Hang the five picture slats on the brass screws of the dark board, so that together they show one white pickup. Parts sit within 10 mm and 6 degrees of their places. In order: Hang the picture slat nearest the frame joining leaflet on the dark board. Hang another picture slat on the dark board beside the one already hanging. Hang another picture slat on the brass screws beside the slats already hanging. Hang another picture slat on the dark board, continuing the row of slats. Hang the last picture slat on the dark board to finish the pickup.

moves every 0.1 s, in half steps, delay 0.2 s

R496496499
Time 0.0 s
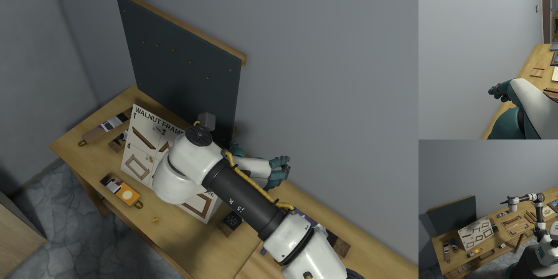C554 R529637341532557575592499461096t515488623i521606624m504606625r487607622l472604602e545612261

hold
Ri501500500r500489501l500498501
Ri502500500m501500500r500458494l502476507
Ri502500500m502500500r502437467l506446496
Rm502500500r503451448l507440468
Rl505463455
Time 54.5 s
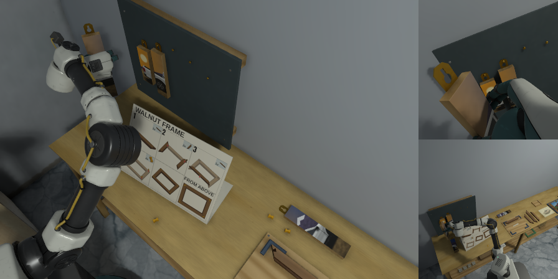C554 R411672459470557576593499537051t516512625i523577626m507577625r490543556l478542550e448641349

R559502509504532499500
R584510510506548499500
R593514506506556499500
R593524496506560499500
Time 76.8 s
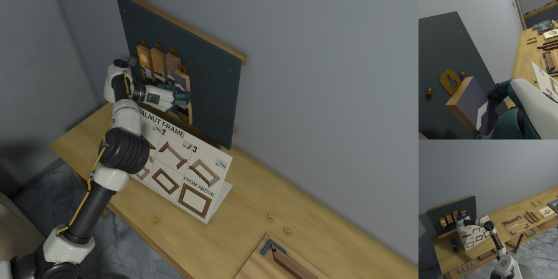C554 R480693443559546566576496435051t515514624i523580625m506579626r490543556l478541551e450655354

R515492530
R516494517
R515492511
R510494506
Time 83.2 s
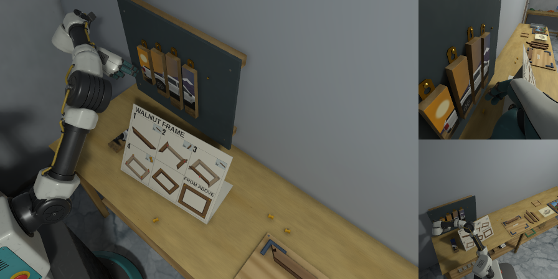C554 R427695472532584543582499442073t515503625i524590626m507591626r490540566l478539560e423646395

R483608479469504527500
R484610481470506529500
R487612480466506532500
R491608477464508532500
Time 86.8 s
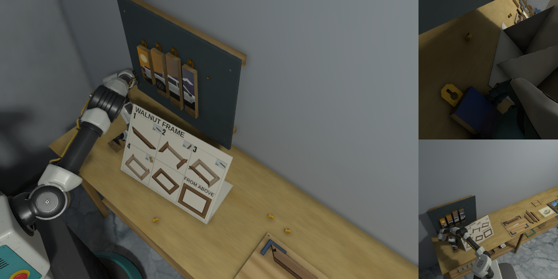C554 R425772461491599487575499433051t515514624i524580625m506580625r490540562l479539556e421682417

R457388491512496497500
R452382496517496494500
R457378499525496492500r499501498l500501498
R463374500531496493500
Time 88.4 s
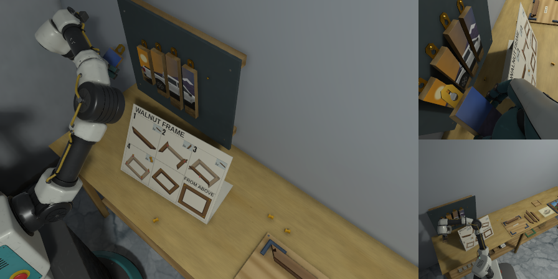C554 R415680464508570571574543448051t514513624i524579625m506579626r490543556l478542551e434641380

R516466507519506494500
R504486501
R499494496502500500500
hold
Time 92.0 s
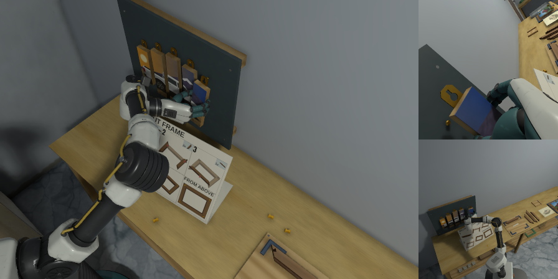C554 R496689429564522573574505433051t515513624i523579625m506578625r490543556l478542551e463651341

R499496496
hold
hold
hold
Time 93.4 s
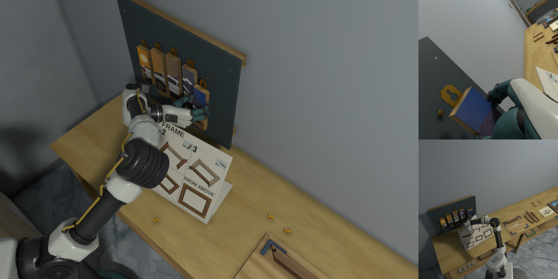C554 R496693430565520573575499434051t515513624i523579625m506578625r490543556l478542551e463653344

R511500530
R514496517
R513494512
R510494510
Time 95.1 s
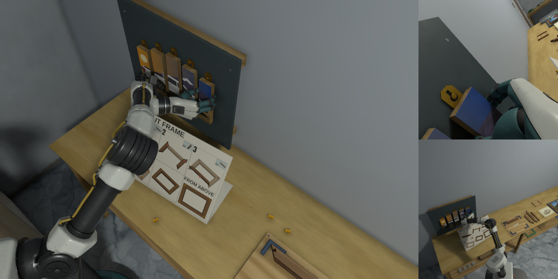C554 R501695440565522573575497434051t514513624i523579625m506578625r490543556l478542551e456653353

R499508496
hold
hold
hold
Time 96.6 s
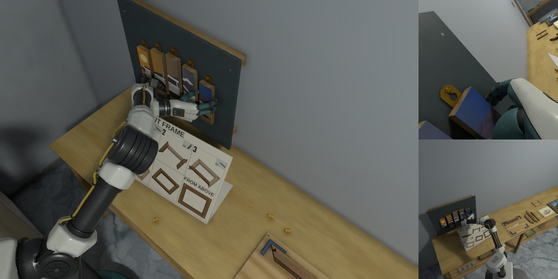C554 R501699441565522573575497434065t514507624i523586625m507586625r490541560l478540555e456654354

R471466461r500500502
R463448455
R458430450r500499501
R455420444r500499501
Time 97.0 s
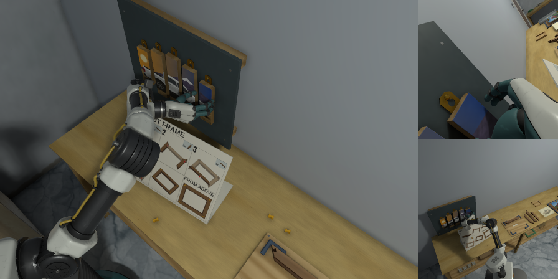C554 R497695436565522573575497434064t515507624i524586625m507586625r490542564l479539559e458652350

R453418443
R455430446
R464446457
R475464469
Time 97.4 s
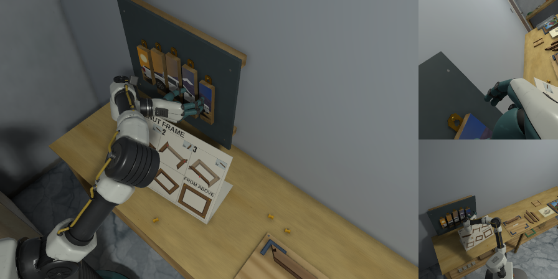C554 R488681425565522573575497434064t515508624i524586625m507587625r490541566l479539559e458645339

R488482484
hold
hold
hold
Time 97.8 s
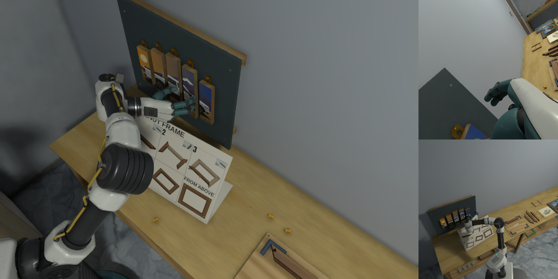C554 R483673419565522573575497434064t515508624i524586625m507587625r490540566l479539559e457641333

hold
hold
hold
hold
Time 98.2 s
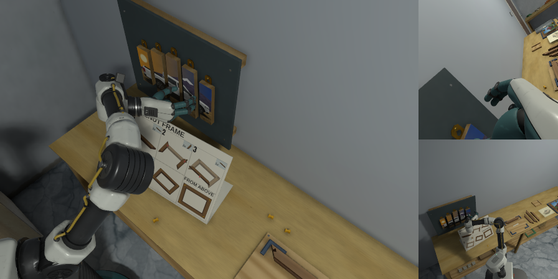C554 R483674419565522573575497434064t515508624i524586625m507587625r490540566l479539559e457641333

hold
hold
hold
hold
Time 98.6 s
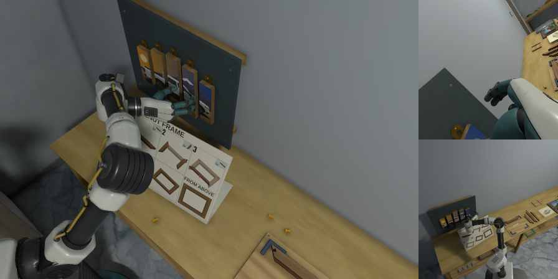C554 R483674419565522573575497434064t515508624i524586625m507587625r490540566l479539559e457641333

hold
hold
hold
hold
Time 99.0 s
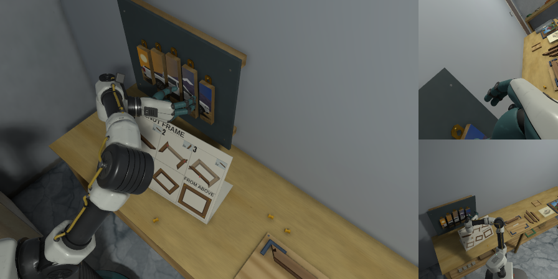C554 R483674419565522573575497434064t515508624i524586625m507587625r490540566l479539559e457641333

done
